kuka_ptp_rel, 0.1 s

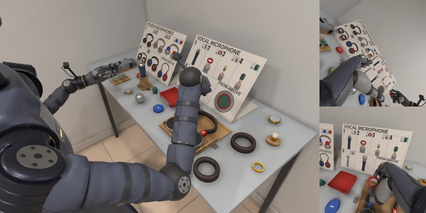R joints 51 12 -35 91 -145 78 -125, 642 2 159, 2 54 -84, 100 -4 0, 21, tips 17 22 107, 17 71 108, 6 44 68, -10 41 60, -22 41 55. L joints -28 16 36 131 98 -32 37, 419 331 202, 61 -78 16, -79 -62 2, 96, tips 15 12 123, 21 -106 124, 4 -106 125, -13 -107 122, -28 -104 102. Torso joints 643. Base. Camera 184 -522 637, 38 68 -62, 83 -55 -9

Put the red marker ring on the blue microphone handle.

R: PTP_REL {A1 -0.02, A2 0.02, A3 0.00, A4 0.14, A5 -0.01, A6 0.07, A7 0.07}
R: GRIP(17.3)
L: PTP_REL {A1 -0.04, A2 -0.02, A3 0.01, A4 0.07, A5 -0.02, A6 0.02, A7 0.02}
SET_base({forward 7.2, left 0.2, turn_left 3.32})
